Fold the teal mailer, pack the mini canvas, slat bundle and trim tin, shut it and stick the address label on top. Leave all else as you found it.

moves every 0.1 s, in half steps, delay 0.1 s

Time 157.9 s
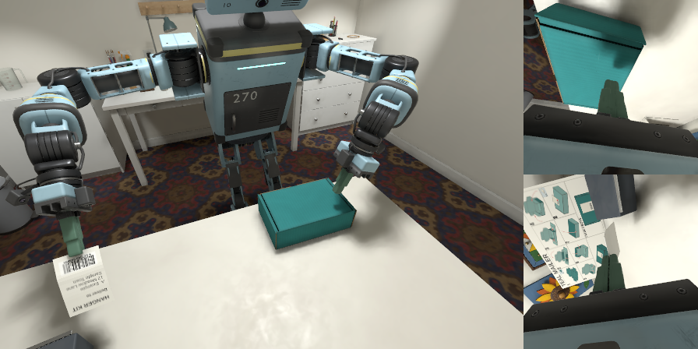C538 R409596320529568432472574562000e356552424 L548614381467594489532500405000e604555453

R605500567503502499500
R607500567502504501500e511496477
R604498569502504501500e522492466
R605496567e529498458
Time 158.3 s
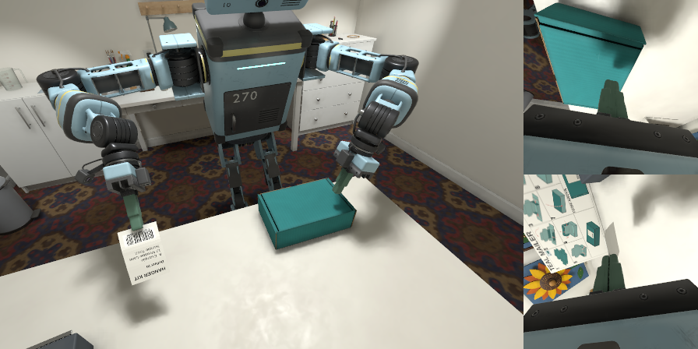C538 R432596335527568432474574563000e357552422 L547614381467594489532500405000e604555453

R602500568503504499500
R602500568502504501500
R605498567502504501500
R605500567
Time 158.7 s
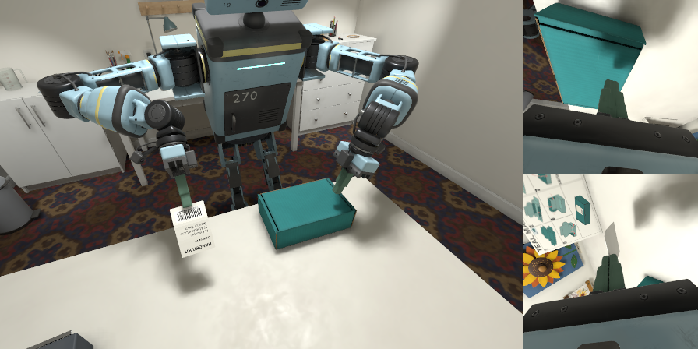C538 R455595350526568432475573564000e366552411 L547614381467594489532500405000e604555453

R605500567502504501500e590500424
R603500566
R603500562
R601504559502502501500
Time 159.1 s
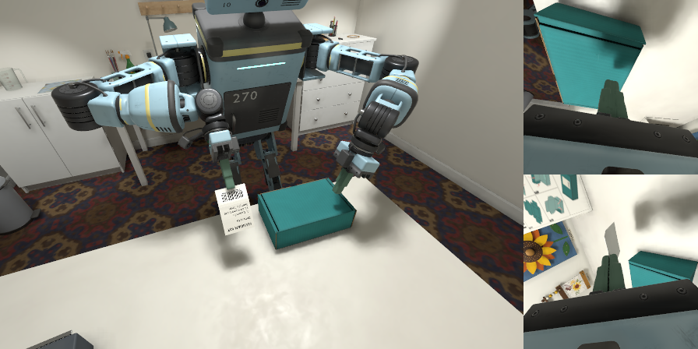C538 R478595365524569432477572565000e386553394 L548614380467594489532500405000e604555453

R599508549e627508455
R597512542500502500500e624508469
R594516535e617514481
R592518529e609516491
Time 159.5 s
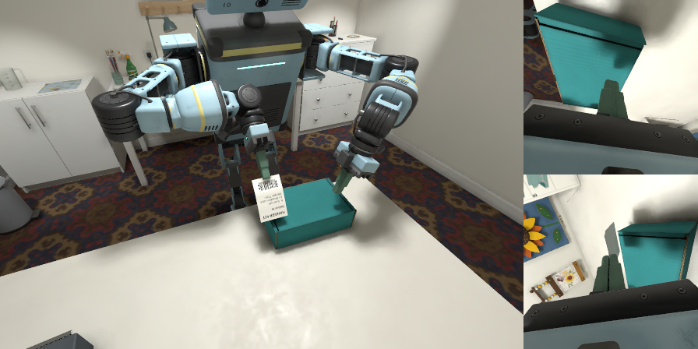C538 R500597375523569431478572566000e413556384 L548614380467594489532500405000e604555453

R590522529e606518498
R585522525e595516505
R558532521
R528542517
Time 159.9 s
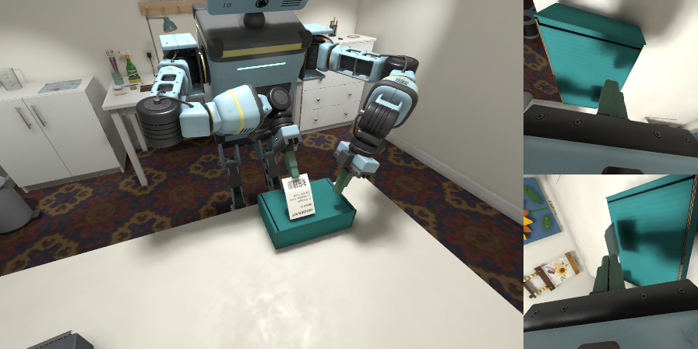C538 R519602381523569432478572566000e437559384 L548614381467594489532500405000e604556453

R503542519e516510504
R492540527e512496503 L493502497
R490538526e509500504 L465512491
R491538524e512502503 L434522481
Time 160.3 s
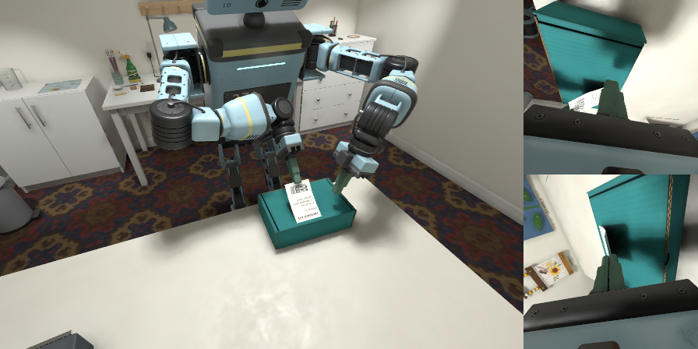C538 R520611386523569432478572566000e442562385 L546614380467594489532500405000e603555452

R493540519e514498501 L417528476e445508455
R495534513e512504503 L419528477
R497520507 L434526481500500500500
L453534488
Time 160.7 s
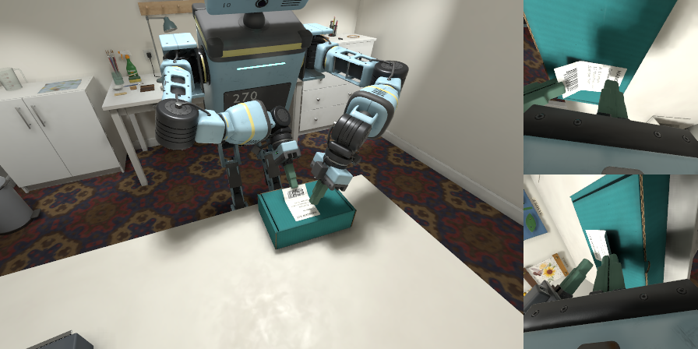C538 R519619389523569432478572566000e445562385 L529620375468594489532500405000e593557444

L475532492
L493530497
L502518501
hold
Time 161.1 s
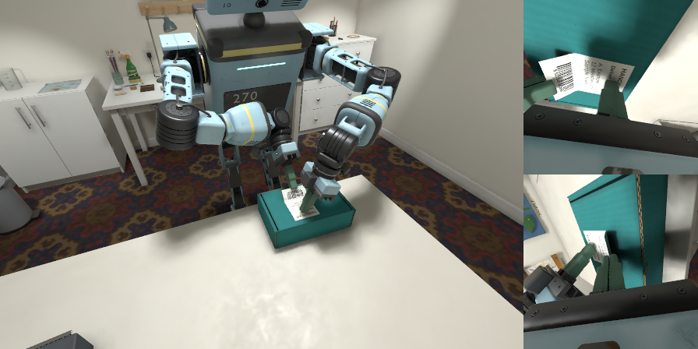C538 R519620389523569432478572566000e445563385 L525626374467594489532500405000e587561441

L502510501
hold
R500498500500500500518
hold
hold
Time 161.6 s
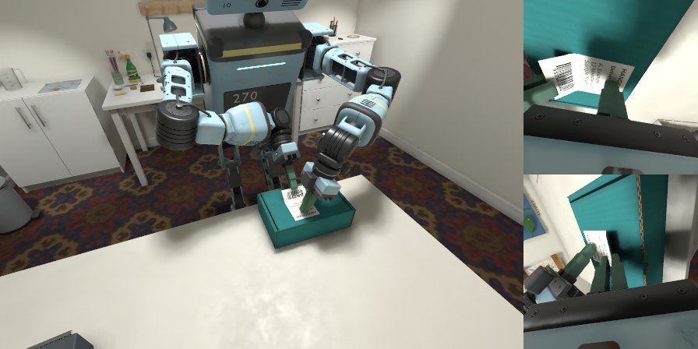C538 R519620389523569432478572566012e445563385 L525626374467594489532500405000e587561441

hold
R498498506504500501500
R493500523517500507500
R483500543532500511500
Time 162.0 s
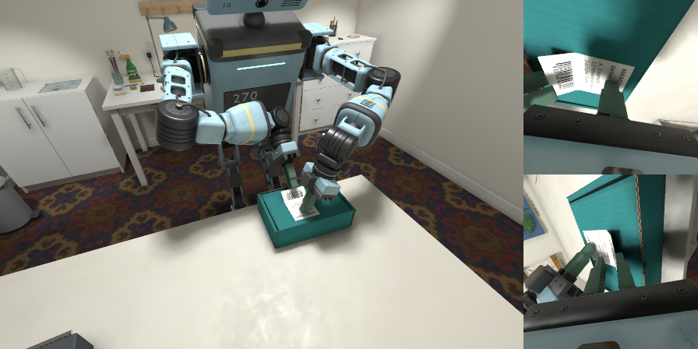C538 R518619391522571434477570568018e445563385 L525626374467594489532500405000e587561441

R467488547538496506500
R450472541537494499500
R431456522530490490500
R418448500524486482500 L502506501
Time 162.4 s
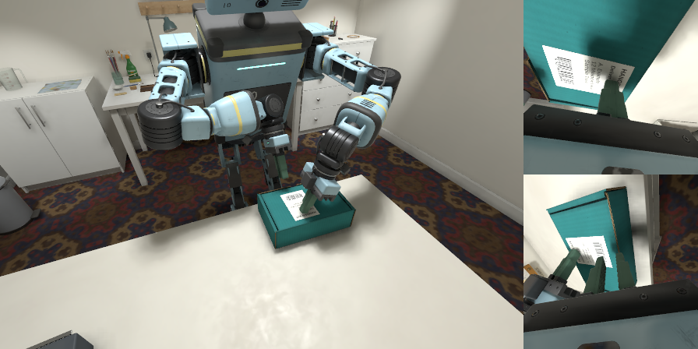C538 R510615400523587455473549583018e436561384 L525626374467594489532500405000e587561441

R413452477525488480500 L500492506
R412458457528494483500e325470541 L496478516
R414464439528498488500e345470555 L488478536
R417470427531502493500e376476559 L483494554
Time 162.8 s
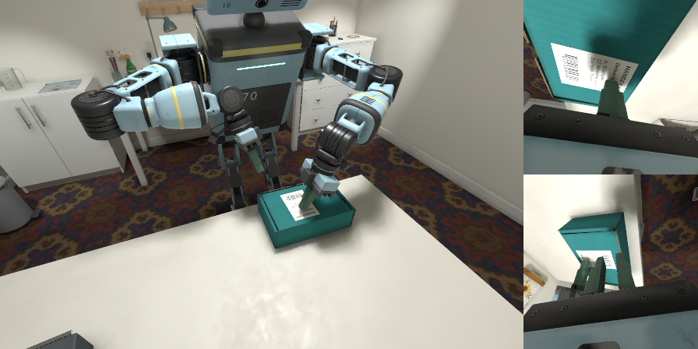C538 R490605394537589475473536589018e400556388 L524623376468594489532500405000e588560441

R418476423532502495500 L489518539
R424474425529502496500 L497528512
R452486453519502497500 L499526502
L500506500
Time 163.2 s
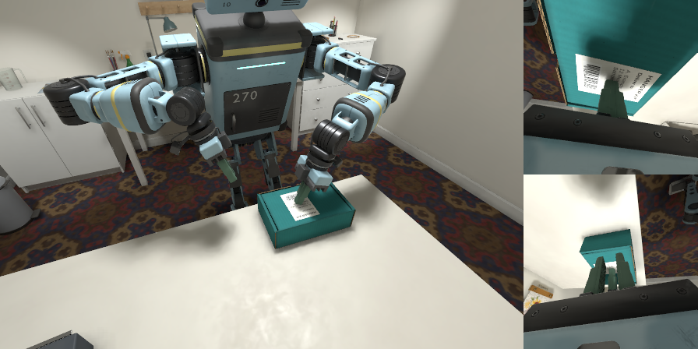C538 R473599378540591494476517595018e378552400 L522626383468594489532500405000e591560444

R501502498 L498490506
L494478515
L486478535
L481496553
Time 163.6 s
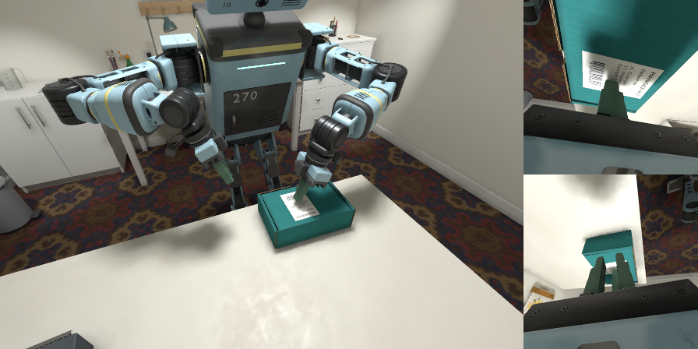C538 R473599377541591495476516596018e377552401 L521623385468594489532500405000e592559444

L487516538
L497528514
L499524502
L500504500
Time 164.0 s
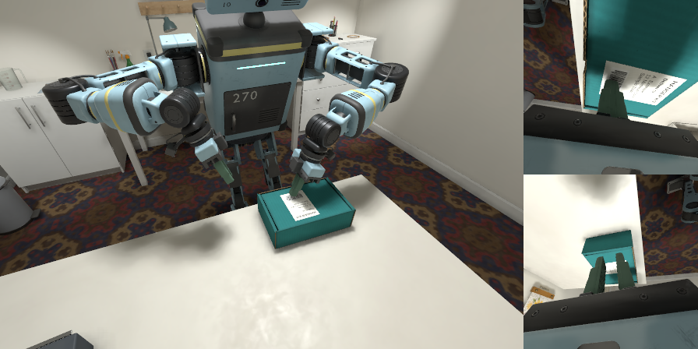C538 R473599377541591495476516596018e377552401 L519627392468594489532500405000e595560446

L500476500
L500452500
L499460497
L500486500
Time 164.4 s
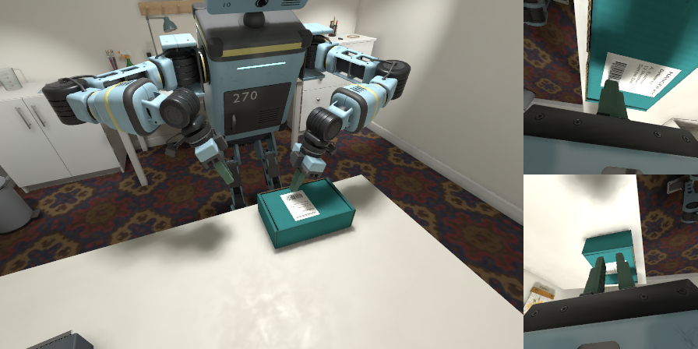C538 R473599377541591495475516596018e377552401 L519620392468594489532499405000e595557446

hold
R500500500
R500500500500500500540 L504494501500500500540
R500500500500500500540 L526466510500500500540
R500500500500500500540 L555440519496500500540e549462539
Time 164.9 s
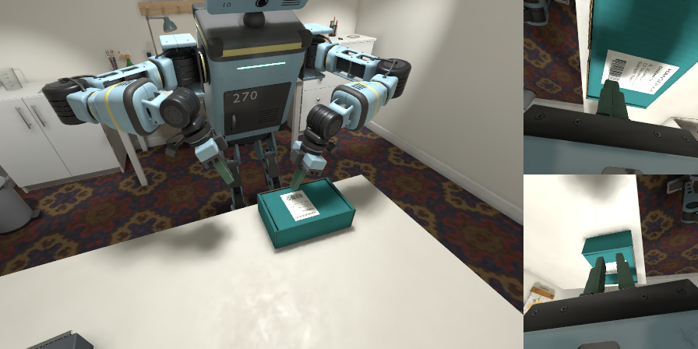C538 R473599377541591495475516596019e377552401 L519619392468594489532500405006e596556446

R501500503500500500540 L583446530494498500540e568464561
R501500503500500500532 L601466539492496499540e576478579
R500500500 L606476541492496499531e575488589
L606476541490498498500e569490598
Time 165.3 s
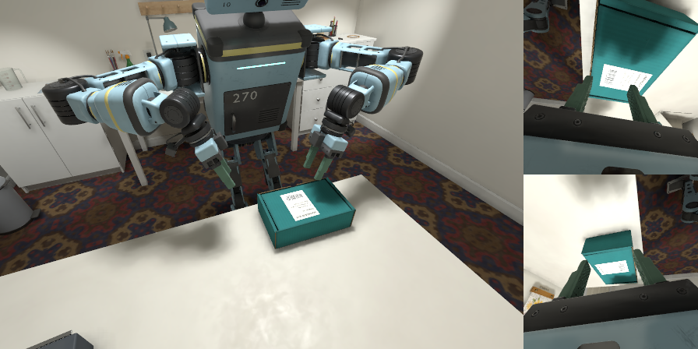C538 R473599378541591495475516596077e377552401 L536609398468593484534495406064e609550459

L606476541490496498500e559494601
L606476541492496499500e552494604
L608476542492496499500e541496604
L601476539492496499500e532498600
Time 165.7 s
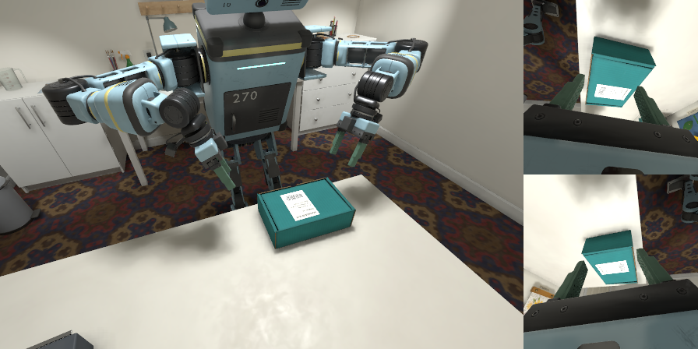C538 R473599377541591495476516596080e377552401 L559603408469592476536488407081e623548481

L561486524494498498500
L518498509
L499502497
hold
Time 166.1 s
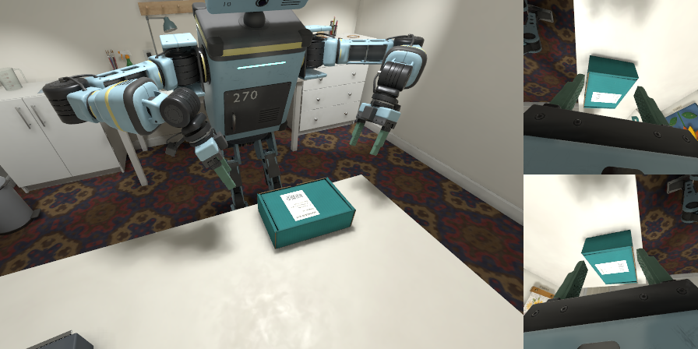C538 R473599378541591495476516596080e377552401 L572600413470591472537484409081e627548495

L500500500
hold
hold
L500500500
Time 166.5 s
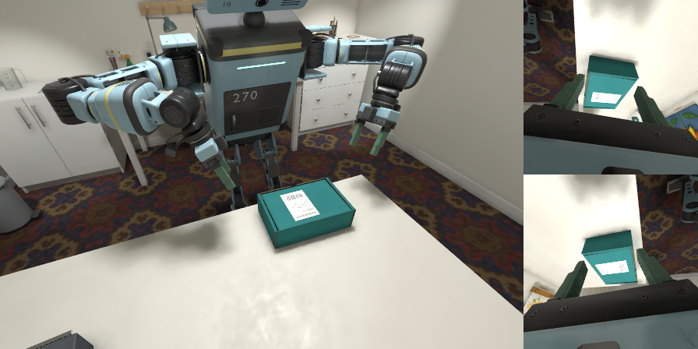C538 R473599377541591495475516596080e377552401 L572600413470591472537484409081e627548495

hold
R502500501
hold
hold
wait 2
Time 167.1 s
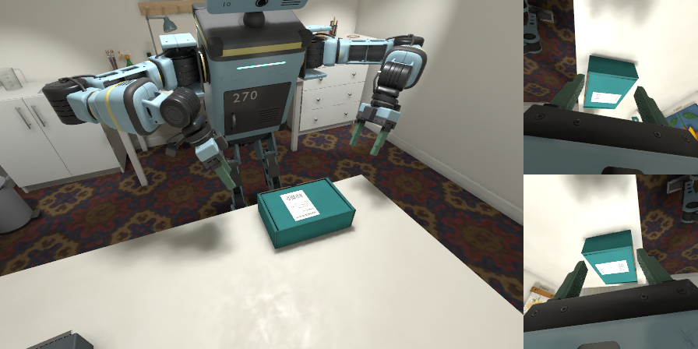C538 R473599377541591495475516596080e377552401 L572600413470591472537484409081e627548495

hold
hold
hold
hold
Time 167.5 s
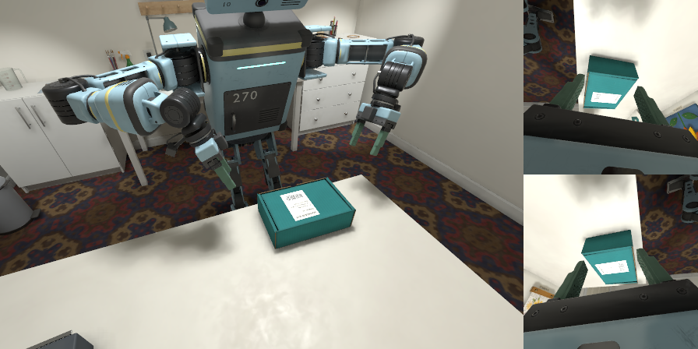C538 R473599377541591495475516596080e377552401 L572600413470591472537484409081e627548495

hold
hold
hold
hold
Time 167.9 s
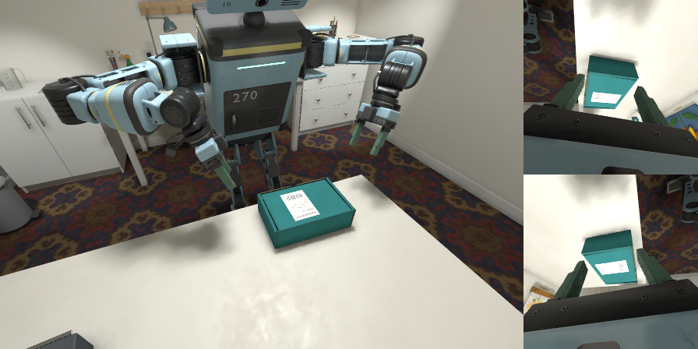C538 R473599377541591495475516596080e377552401 L572600413470591472537484409081e627548495

done
